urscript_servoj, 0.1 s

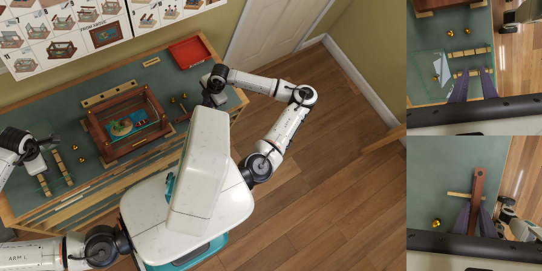R joints 95 67 -105 112 -92 80 131, 408 -326 39, 0 0 -100, -100 -8 0, 21. L joints 111 72 -102 117 -81 94 -41, 385 332 150, 0 0 -100, -100 -7 0, 26. Torso joints 383. Base. Camera -20 146 1237, 24 -30 -92, -45 -87 17
servoj([1.6552, 1.1765, -1.8349, 1.9626, -1.6099, 1.3895, 2.2787]) # right
rq_move(213) # right
servoj([1.9324, 1.2530, -1.7782, 2.0456, -1.4097, 1.6421, -0.7157]) # left
rq_move(203) # left
set_torso([0.383])
set_base([0.000, 0.000, 0.0000])

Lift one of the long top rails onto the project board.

rq_move(177) # right
set_base([0.000, 0.000, -0.0003])
